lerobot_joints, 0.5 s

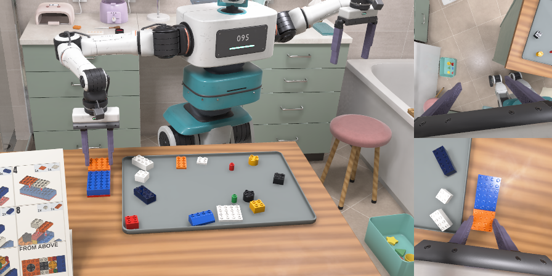R joints 98 114 -98 115 -93 91 21, 242 -548 44, 0 0 -100, -34 -94 0, 57. L joints 139 58 -104 107 -58 109 -129, 364 288 297, 0 0 -100, 0 -100 0, 128. Torso joints 343. Base. Camera 1510 -937 838, -75 45 -48, 49 87 5
{"right_j1.pos": 97.7, "right_j2.pos": 114.5, "right_j3.pos": -97.8, "right_j4.pos": 115.1, "right_j5.pos": -93.3, "right_j6.pos": 90.5, "right_j7.pos": 20.9, "right_grip.pos": 44, "left_j1.pos": 138.6, "left_j2.pos": 58.2, "left_j3.pos": -104.2, "left_j4.pos": 106.5, "left_j5.pos": -57.5, "left_j6.pos": 108.8, "left_j7.pos": -129.4, "left_grip.pos": 100, "t1.pos": 342.9, "forward.pos": 0.0, "left.pos": 0.0, "turn_left.pos": 0.0}

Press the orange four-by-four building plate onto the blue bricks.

{"right_j1.pos": 97.7, "right_j2.pos": 114.5, "right_j3.pos": -97.6, "right_j4.pos": 115.1, "right_j5.pos": -93.2, "right_j6.pos": 90.6, "right_j7.pos": 20.9, "right_grip.pos": 56, "left_j1.pos": 138.5, "left_j2.pos": 58.3, "left_j3.pos": -104.3, "left_j4.pos": 106.6, "left_j5.pos": -57.6, "left_j6.pos": 108.7, "left_j7.pos": -129.3, "left_grip.pos": 100, "t1.pos": 343.4, "forward.pos": -0.1, "left.pos": 0.0, "turn_left.pos": 0.0}
